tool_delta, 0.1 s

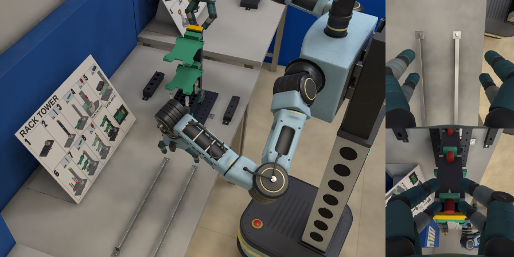R 27 792 1335, -17 88 -43, 94 2 -34, 22, tips 19 -19 131, 19 19 131, -19 20 131, -19 -20 131. L -28 967 893, 11 94 31, 94 0 -35, 90, tips 18 53 131, 19 -53 131, -19 -53 131, -19 53 131. Base. Camera 1117, 0 70 71, 100 0 0

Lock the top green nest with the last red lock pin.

R514511485t500500500i500500500m500501500r500499500 L500500500500500500499t500501500i500500500m500500500r500500500 B500500500
